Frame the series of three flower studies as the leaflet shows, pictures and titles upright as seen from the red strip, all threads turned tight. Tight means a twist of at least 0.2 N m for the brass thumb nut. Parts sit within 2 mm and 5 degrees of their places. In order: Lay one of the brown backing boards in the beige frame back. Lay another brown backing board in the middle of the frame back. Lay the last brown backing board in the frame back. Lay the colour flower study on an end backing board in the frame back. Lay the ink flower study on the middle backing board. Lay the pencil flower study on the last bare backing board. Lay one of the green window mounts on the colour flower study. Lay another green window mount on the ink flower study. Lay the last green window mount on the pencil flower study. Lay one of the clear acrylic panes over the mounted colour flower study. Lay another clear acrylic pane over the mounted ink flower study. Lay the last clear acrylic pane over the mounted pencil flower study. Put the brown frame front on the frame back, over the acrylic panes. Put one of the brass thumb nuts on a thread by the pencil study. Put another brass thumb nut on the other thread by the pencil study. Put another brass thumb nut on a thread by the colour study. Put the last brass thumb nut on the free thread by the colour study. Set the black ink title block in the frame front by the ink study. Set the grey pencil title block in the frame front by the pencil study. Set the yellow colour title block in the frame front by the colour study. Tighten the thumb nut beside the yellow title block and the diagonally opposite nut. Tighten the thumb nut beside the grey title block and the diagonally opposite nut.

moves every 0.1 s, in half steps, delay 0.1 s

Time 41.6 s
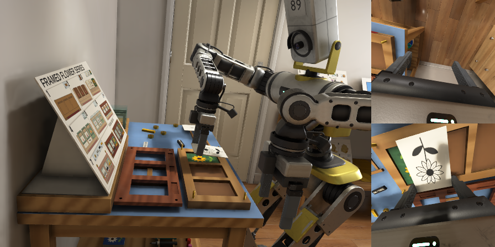C516 R516582456490599499512501401084e517511529 L552577373500600500510500401098e623518363

R497532442
R498544473499500503500
R498532494
R500512500
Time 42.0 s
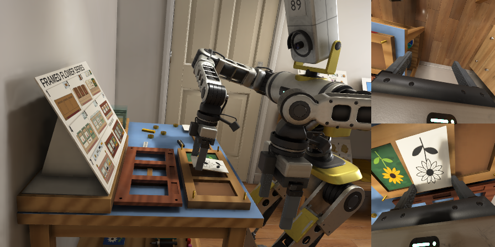C516 R516589446488599499511500401084e518516516 L552577373500600500510500401098e623518363

hold
hold
R497502503506500500500
R497504503513500502500
R499508503
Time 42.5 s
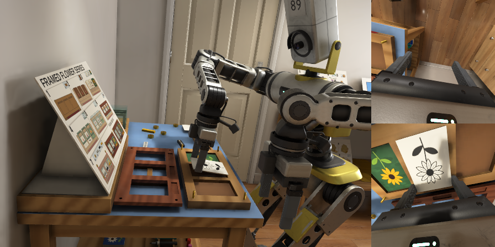C516 R516590446488599500511502401084e519516515 L552577373500600500510500401098e623518363

R500512500
hold
R499504496497500499500
R501506496493500498500
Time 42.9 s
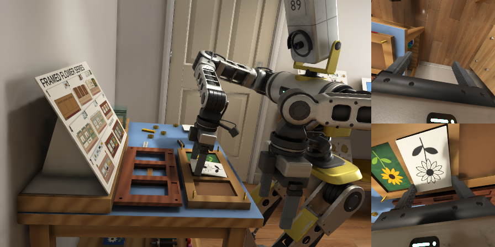C516 R516592446487599504511506401084e519517513 L552577373500600500510500401098e623518363

R502512499489500499500
R503510501492500500500
R505506503
R503502501
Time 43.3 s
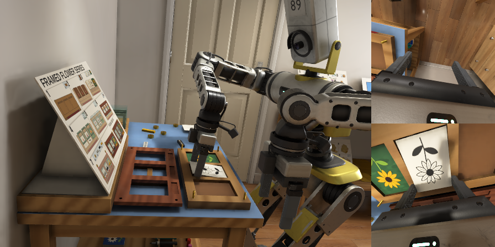C516 R516594446487599499511500401084e518518516 L552577373500600500510500401098e624518363

hold
hold
R500500500499500498510
R500500500499500498508
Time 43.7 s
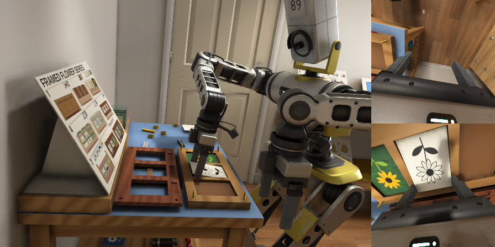C516 R516594446488599499511500401094e518518516 L552577373500600500510500401098e624518363

R500500500500500500500
hold
R500488500
R499464503e504474505
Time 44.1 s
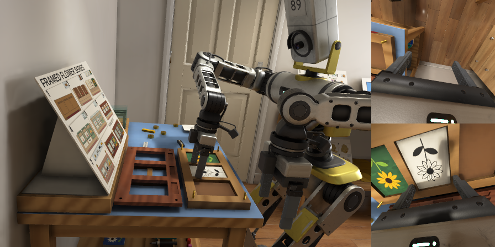C516 R516593446488599499511500401092e518518516 L552577373500600500510500401098e624518363

R500446519
R497444545
R495458573501500497500
R493480592501498496500
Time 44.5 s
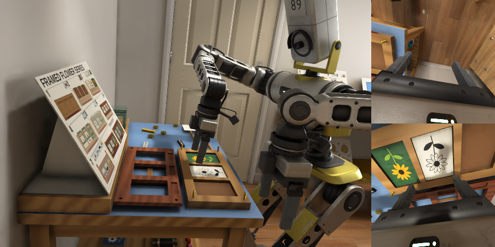C516 R516583455488599499511500401092e517511526 L552577373500600500510500401098e623518363

R494496602501498496500
R493500605
R493500605501500497503e507496603
R493502605501500496500e514500605
